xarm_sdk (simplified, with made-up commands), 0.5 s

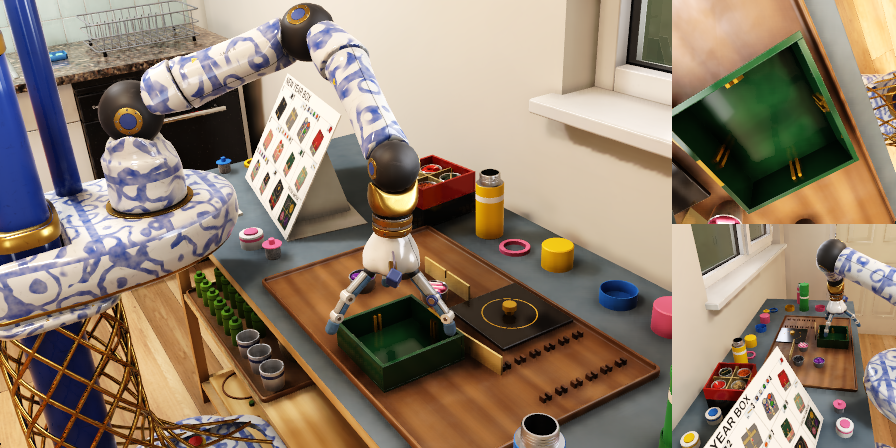R 305 -429 85, -9 0 -100, -50 86 5, 142, tips 0 -102 133, 89 51 134, -88 51 134. Base. Camera -187 -1277 725, 40 81 -43, 88 -47 -8
arm.set_servo_cartesian([305.2, -429.3, 85.4, 177.4, -4.6, -149.6])
arm.set_gripper_position(850)
arm.move_thumb(0.0, -102.1, 132.6)
arm.move_index(88.7, 51.2, 133.8)
arm.move_middle(-88.4, 51.2, 133.7)
base.move(0.0, 0.0, 0.0)

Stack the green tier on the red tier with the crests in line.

arm.set_servo_cartesian([303.1, -427.8, 43.5, 177.7, -4.2, -150.6])
arm.move_thumb(0.0, -102.3, 132.3)
arm.move_index(88.4, 50.8, 134.1)
arm.move_middle(-88.3, 50.9, 134.1)
